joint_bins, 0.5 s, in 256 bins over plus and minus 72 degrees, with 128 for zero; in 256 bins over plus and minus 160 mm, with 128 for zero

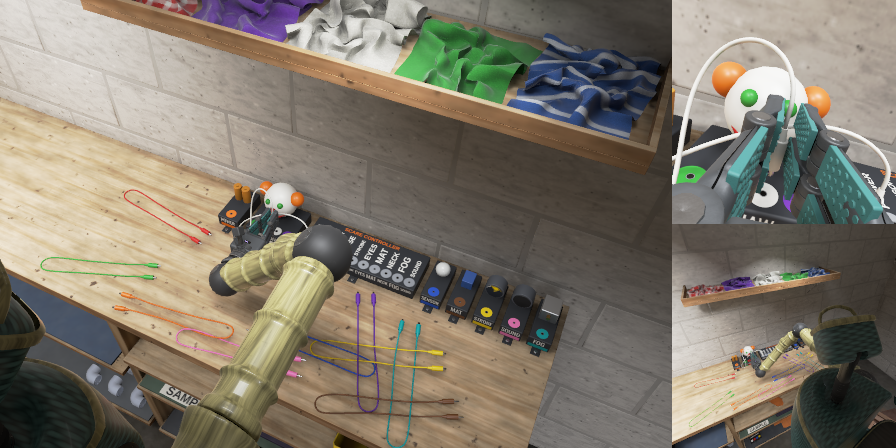R joints 95 8 41 90 2 86 139, 926 14 955, 99 -11 0, -11 -99 -1, 12. Torso joints 746. Camera -117 -545 2249, 63 22 -75, 33 -95 0

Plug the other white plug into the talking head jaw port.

127 128 128 127 127 128 128 0 128
